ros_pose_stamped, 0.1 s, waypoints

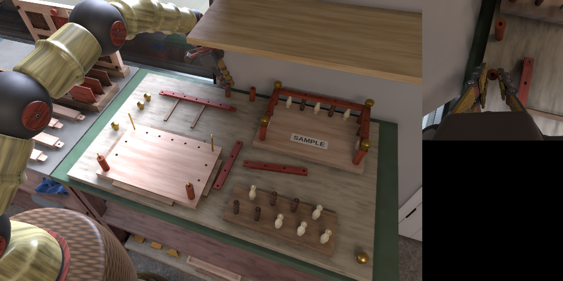R 784 -369 880, 0 -40 -91, -100 0 0, 20. Camera -93 -439 1623, 62 11 -77, 11 -99 -5
pose: {position: {x: 0.7836, y: -0.3688, z: 0.8797}, orientation: {x: 0.691, y: -0.692, z: 0.148, w: 0.145}}
gripper: {position: 0.0197}

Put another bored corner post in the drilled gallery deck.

pose: {position: {x: 0.7808, y: -0.3635, z: 0.8999}, orientation: {x: 0.692, y: -0.692, z: 0.147, w: 0.145}}
gripper: {position: 0.0091}
